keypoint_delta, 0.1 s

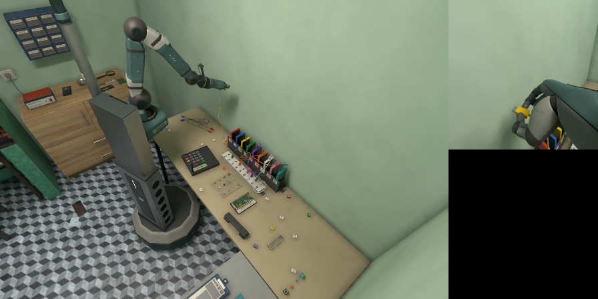R 4 781 1267, 30 64 70, 92 -2 -38, 3, tips 19 34 107, 18 60 108, 6 45 62. Base. Camera 1249, 1 73 69, 100 -1 0

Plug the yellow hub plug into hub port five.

R500514486498506495489508497t501522484i505478486m500500500 B500500500
